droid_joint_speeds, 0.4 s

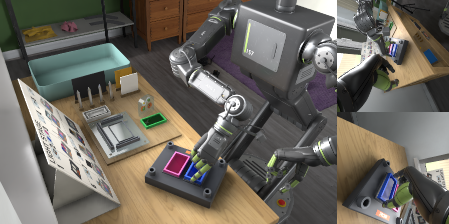R joints 73 -11 -91 78 29 -88 53, 488 146 846, 21 -36 -91, 88 48 1, 58, tips 15 -2 125, 15 97 126, 6 45 63, -10 43 56, -22 42 51. L joints 6 54 20 114 90 -87 -77, 419 362 934, 51 4 -86, -9 100 0, 12, tips 15 -28 124, 15 -65 125, 6 -43 74, -10 -40 66, -21 -39 60. Torso joints 370. Base. Camera 948 610 1567, -47 -64 -62, -81 59 1

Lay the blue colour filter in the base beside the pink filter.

[-0.04, 0.00, -0.03, -0.03, -0.03, 0.03, 0.01, 0.55, 0.000, 0.000, 0.000, 0.000, 0.000, 0.000, 0.000, 0.000, 0.000, 0.000, 0.000, 0.000, 0.000, 0.000, 0.000, 0.00, 0.00, 0.00, 0.00, 0.00, 0.00, 0.00, 0.88, 0.000, 0.000, 0.000, 0.000, 0.000, 0.000, 0.000, 0.000, 0.000, 0.000, 0.000, 0.000, 0.000, 0.000, 0.000, 0.000, 0.000, 0.000, 0.000]
